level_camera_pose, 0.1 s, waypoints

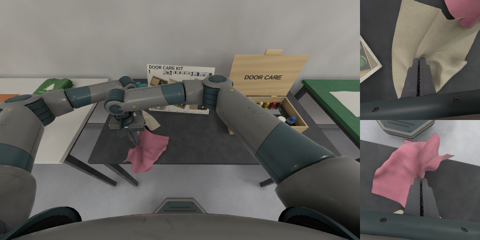R -210 564 299, 1 100 -6, -100 0 -6, 2. L -250 639 519, -1 100 7, -40 6 -91, 2. Base. Head 0 52. Camera 682, 0 79 61, 100 0 0
R447641325501600494400500494002 L438660380499600507460506409002 B500500500 E500500

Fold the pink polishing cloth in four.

R447640325501600493400500494000 L437660380499600508460507408000 E501500
